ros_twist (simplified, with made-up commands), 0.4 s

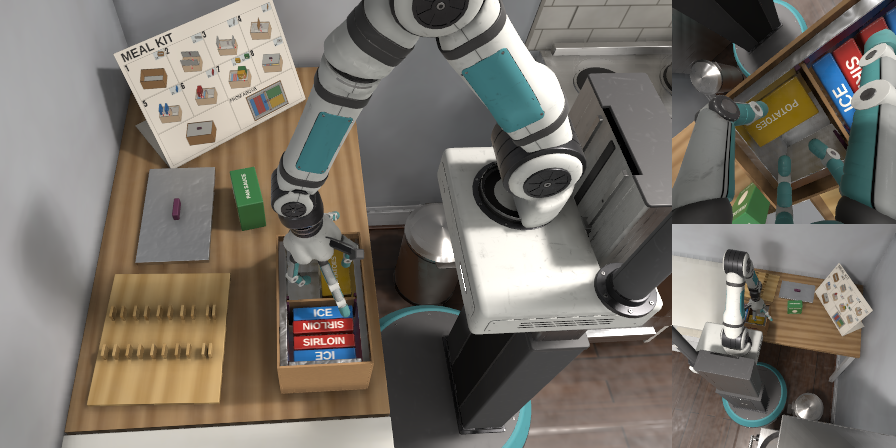R 380 -6 146, -20 0 -98, 98 2 -20, 68, tips 0 -43 147, 112 -36 130, 23 34 146, -24 34 146, -107 -35 135. Base. Camera 421 544 1112, -6 -56 -83, -100 6 3

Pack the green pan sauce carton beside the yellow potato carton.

twist: {linear: {x: -0.003, y: 0.000, z: 0.067}, angular: {x: 0.00, y: -0.28, z: 0.00}}
gripper: {position: 0.069}
thumb: {thumb_x: 0.000, thumb_y: 0.000, thumb_z: 0.000}
index: {index_x: 0.005, index_y: 0.000, index_z: -0.005}
middle: {middle_x: 0.000, middle_y: 0.000, middle_z: 0.000}
ring: {ring_x: 0.000, ring_y: 0.000, ring_z: 0.000}
little: {little_x: -0.006, little_y: -0.004, little_z: -0.006}
cmd_vel: {linear: {x: 0.000, y: 0.000}, angular: {z: 0.000}}
